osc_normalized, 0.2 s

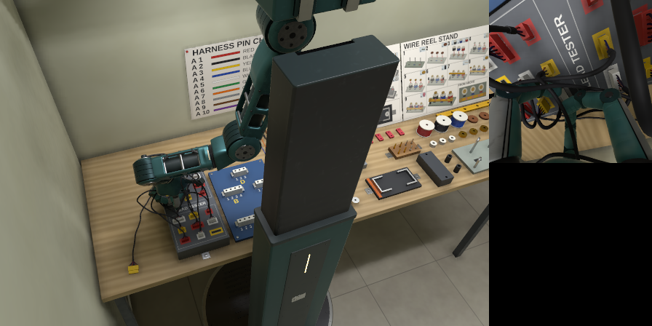R 190 273 832, 4 -1 -100, -55 84 -3, 19, tips 0 -23 139, -4 -3 124, -22 13 139. Base. Camera -631 385 1924, 61 -26 -75, -38 -93 2

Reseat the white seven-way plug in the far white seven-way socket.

[0.001, 0.000, -0.019, 0.000, 0.000, 0.000, 0.94, 0.000, 0.007, 0.001, 0.000, 0.000, 0.000, 0.000, 0.000, 0.000, 0.000, 0.000, 0.000]
